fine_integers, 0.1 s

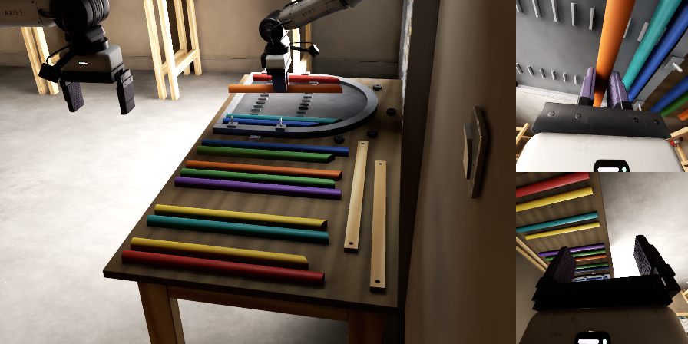R 443 74 298, 0 0 -100, 0 -100 0, 94. L -185 275 100, -9 4 -100, 100 1 -9, 21. Base. Camera 1254 589 669, -83 -23 -50, -24 97 -6
44266,7381,29800,-31410,-1,7,9400,-18452,27550,9979,-21556,-21634,530,2116,0,0,0

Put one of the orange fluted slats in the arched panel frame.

44256,7366,29776,-31416,0,0,9400,-23703,27787,10077,-21482,-21541,580,24,13,0,-1
